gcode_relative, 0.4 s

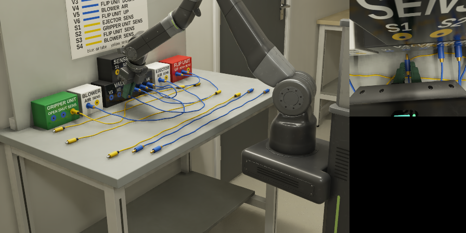R 686 178 45, 40 6 -92, 15 -99 0, 13. Base. Camera -733 1213 589, 70 -63 -35, -68 -73 -4

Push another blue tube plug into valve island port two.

G91 G1 X20.0 Y3.0 Z0.1 A0.1 B0.4 C-0.1 S0.0
